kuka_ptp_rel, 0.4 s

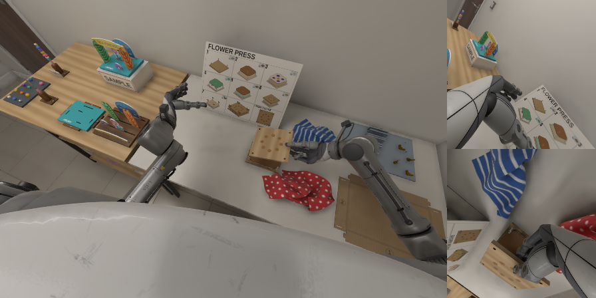R joints 7 42 -24 114 73 -67 128, 508 -173 108, 14 98 -16, 2 -16 -99, 4, tips 17 39 134, 25 59 135, 7 58 135, -11 47 60. L joints -8 21 -23 123 -26 -41 129, 570 213 250, 74 -63 -23, -62 -77 10, 104, tips 9 10 133, 25 -112 135, 6 -113 135, -11 -113 131. Torso joints 856. Base. Camera 117 12 735, 46 9 -88, 19 -98 0

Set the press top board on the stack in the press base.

R: PTP_REL {A1 -1.32, A2 -1.30, A3 0.37, A4 -1.33, A5 1.13, A6 1.65, A7 -0.04}
R: GRIP(0.0)
